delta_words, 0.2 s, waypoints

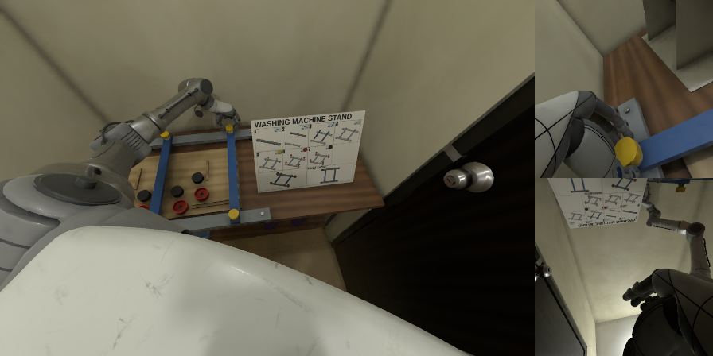R 281 526 -152, 49 -82 28, -60 -9 80, 104, tips 9 -10 133, 25 112 135, 7 113 135, -11 113 131. L -181 638 676, 0 100 0, -95 0 -31, 32, tips 15 -26 134, 27 -74 135, 7 -75 135, -11 -44 64. Base. Camera 719, 0 85 53, 100 0 0

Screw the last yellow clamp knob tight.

R right 0 tipaway 0t500500500i500500500m500500500r500500500 L left 1 down 1 ccw 21 open 2t500501500i500497500m500497500r500500500 B500500500
